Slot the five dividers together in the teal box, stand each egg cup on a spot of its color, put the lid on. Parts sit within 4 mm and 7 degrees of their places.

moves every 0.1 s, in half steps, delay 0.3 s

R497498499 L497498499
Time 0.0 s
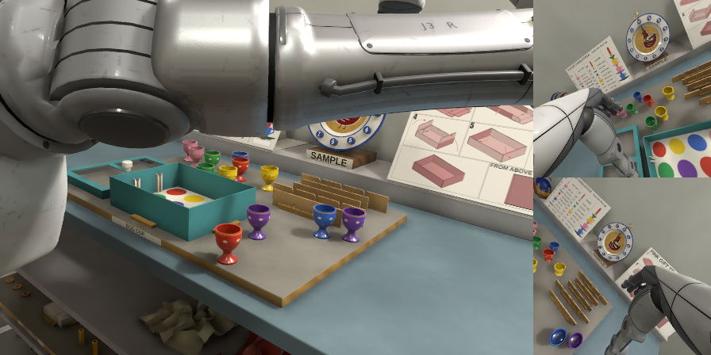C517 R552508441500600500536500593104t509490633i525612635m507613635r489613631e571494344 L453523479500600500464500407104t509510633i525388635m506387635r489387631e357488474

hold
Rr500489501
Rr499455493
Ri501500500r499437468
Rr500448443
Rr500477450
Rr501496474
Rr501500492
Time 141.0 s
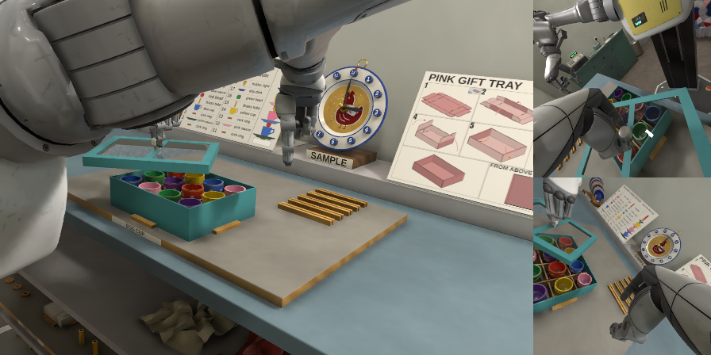C517 R514541430501600500514500599028t513519634i516582636m507547580r489544571e564465340 L448549474500600500453500588009t516467634i517433635m507452568r489453560e354496475

L532498461500536500500t501485496e568504499
L532500461500536500500t501485495e572508497
L533496462500536500500t501485495e570500494
L530498464500534500500t501485495
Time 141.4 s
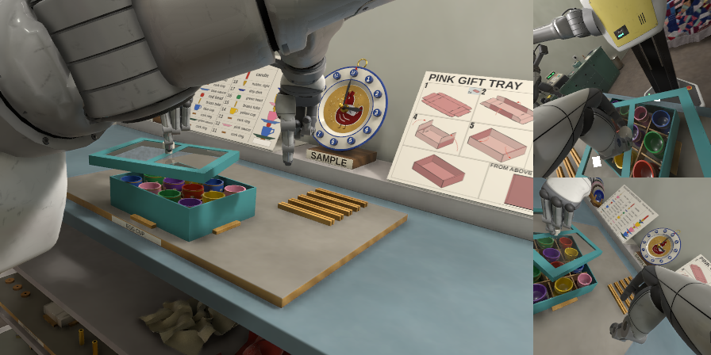C517 R514541429500600500514500599028t513519634i516582636m507547580r489544571e564464341 L456549466500600500480500598009t516468634i517433635m507452568r489453560e368497475

L525498468500528500500t501485496
L516508477500518500500t501485496
L506516489500510500500t501485496
L500512496t501485496
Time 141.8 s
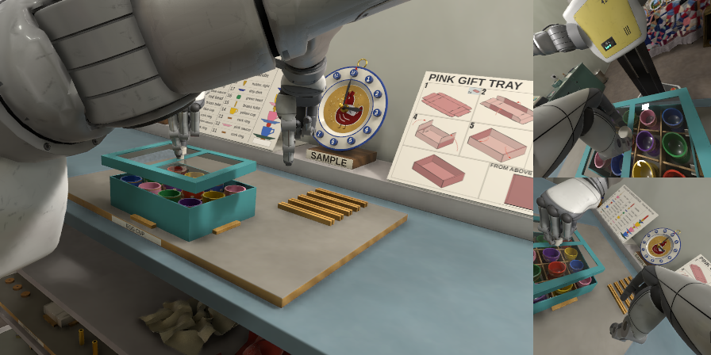C517 R514541430500600500514500599028t513519634i516582636m507547580r489544571e564465340 L463549458500600500506500600009t516467634i517433635m507452568r489453560e381498474

L498504496t501485496
L496498497502500499500t501484495
Lt501485495
Lt501485495
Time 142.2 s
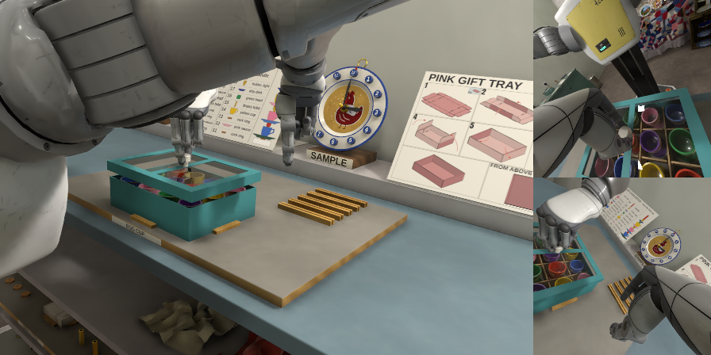C517 R514541430500600500514500599028t513519634i516582636m507547580r489544571e564465341 L465552456499600500513500599009t516468634i517433635m507452568r489453560e386500473

Lt501485496
Lt501485496
Lt501485496
L497498499t501485496
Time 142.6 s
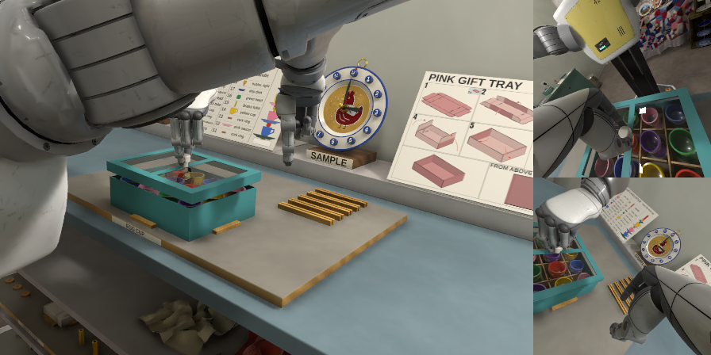C517 R514541429500600500514500599028t513519634i516582636m507547580r489544571e564465340 L465552456500600500513500599009t516467634i517433635m507452568r489453560e386500473

L496498500t501485496
Lt501485496
Lt501485495
Lt501485495
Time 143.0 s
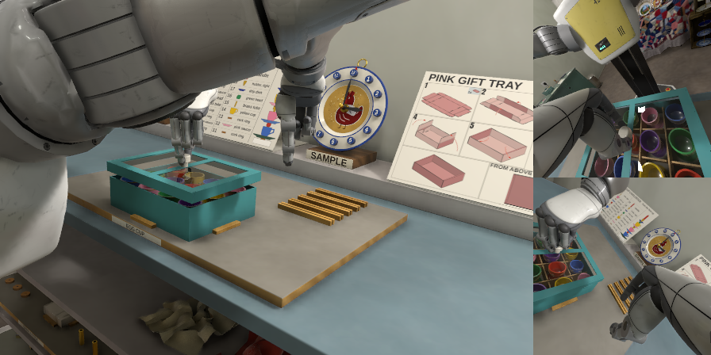C517 R514541430500600500514500599028t513519634i516582636m507547580r489544571e564465340 L465552456500600500513500599009t516468634i517433635m507452568r489453560e386500473

Lt501485496
L496502497t501485496
L496512497498502501500t501485496
L496520497496504502500t501485496
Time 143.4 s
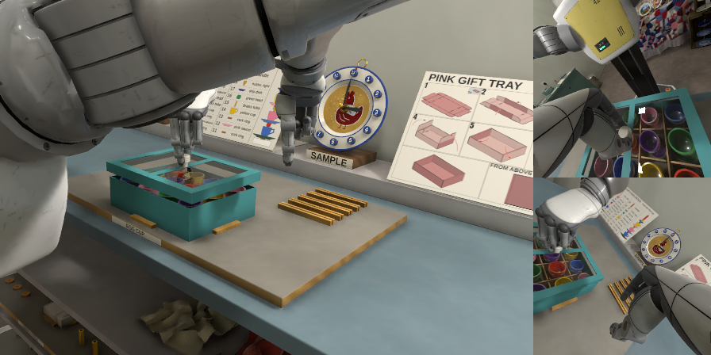C517 R514541430500600500514500599028t513519634i516582636m507547580r489544571e564465341 L465552456500600500513500599009t516467634i517433635m507452568r489453560e386500473

L498522496t501485496
L496520497t501485496
L496518497t501485495
L497514499t501485495
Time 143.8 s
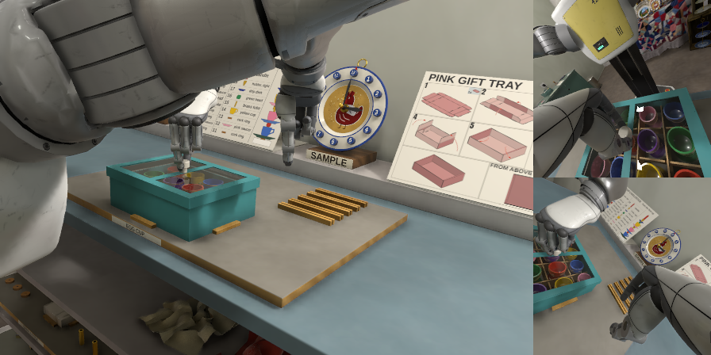C517 R514541430500600500514500599028t513519634i516582636m507547580r489544571e564465341 L464556456499600499515501599009t516468634i517433635m507452568r489453560e387502473

Lt501485495
Lt501485496
Lt501485496
Lt500485496
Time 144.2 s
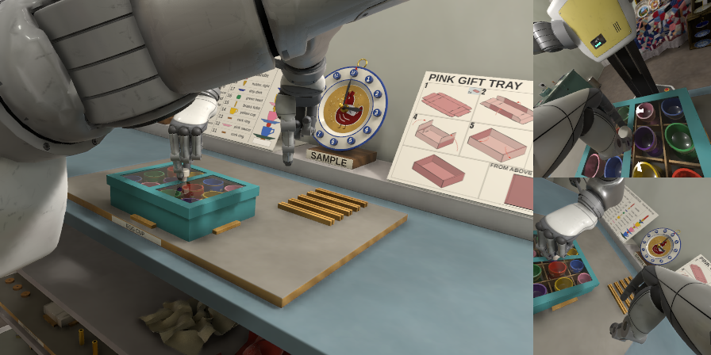C517 R514541430500600500514500599028t513519634i516582636m507547580r489544571e564465341 L464560455499600499515502599009t516467634i517433635m507452568r489453560e387505473

Lt500492498i501508498
Lt500500499i500500501
L497498499t500501500i500499500
hold
Lt500501500i500499499
hold
Lt499504500i500496500
hold
Lt500502500i500496500m500501504r500502504
Lm500501506r500501505
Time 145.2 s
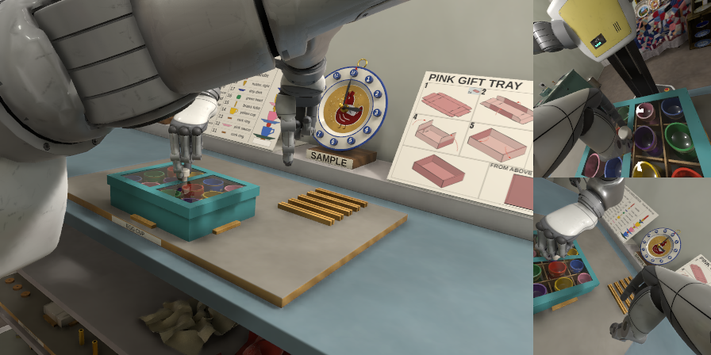C517 R514541430500600500514500599028t513519634i516582636m507547580r489544571e564465341 L464559456499600499515501599013t515470634i516431635m507452568r489453560e387505473

L497488499m500500506r500501506
L497472499i500499500m500500507r500501506e499480503
L486456504502496499500t500501500m500500506r500501505
L468446517502488499500m500501504r500502504
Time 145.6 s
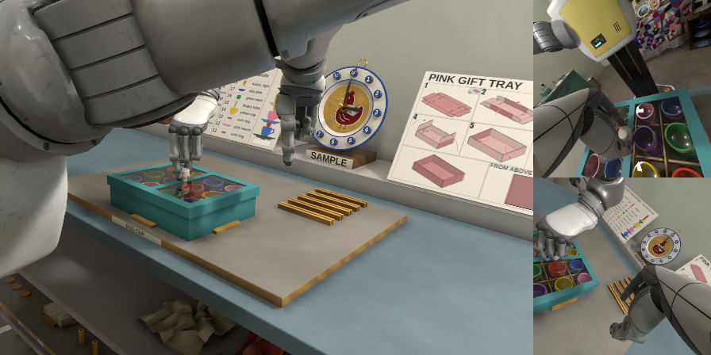C517 R514541430500600500514500599028t513519634i516582636m507547580r489544571e564465341 L464559456499600499515501599018t515473634i516426635m507453572r489454564e387505473

L443452533499480498500t499505500i500496500m499500502
L421466548499472498500t499508500i500492500e408484510
L408478559500466500500t498510500i499490500m500500501e399482506
L406480559500466500500t498511500i499489500m500500501e395484498
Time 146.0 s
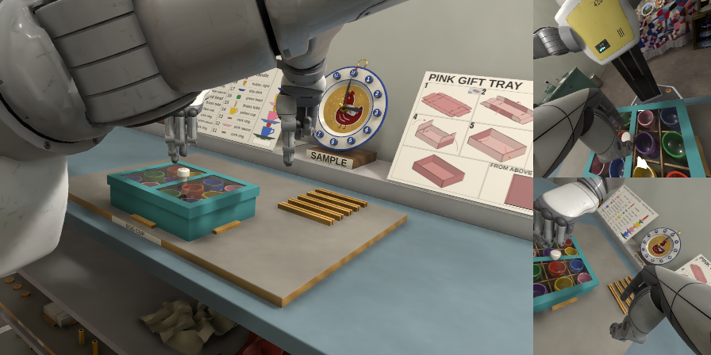C517 R514541429500600500514500599028t513519634i516582636m507547580r489544571e564465341 L460550458499600500509500600019t515474634i516425635m507453579r489456570e383499474

L407480557500466500500t498511500i500489500e399488492
L407480557500466500500t498511500i500489500e406490489
L409482556498466501500t499508500e413488484
L416482553500470500500i500496500
